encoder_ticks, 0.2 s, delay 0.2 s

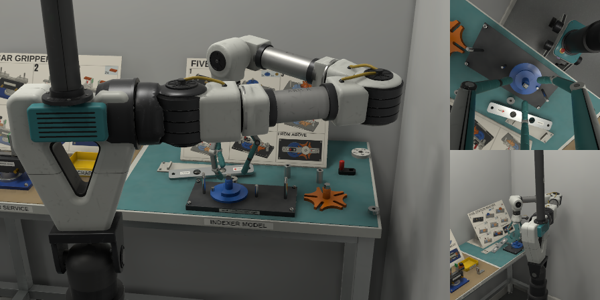R joints 91 85 -82 134 -87 94 144, 314 -295 87, 1 0 -100, 8 100 0, 60, tips 0 -36 199, 31 18 199, -32 18 199. Torso joints 316. Base. Camera -999 -286 766, 90 0 -43, -1 -100 -2
3078,3010,1119,3574,1060,3116,3690,60,0,-36,199,31,18,199,-32,18,199,316,0,0,2048

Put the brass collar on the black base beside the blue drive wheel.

3157,2885,1073,3524,1042,3162,3336,62,0,-37,199,32,18,199,-33,19,199,315,0,0,2048
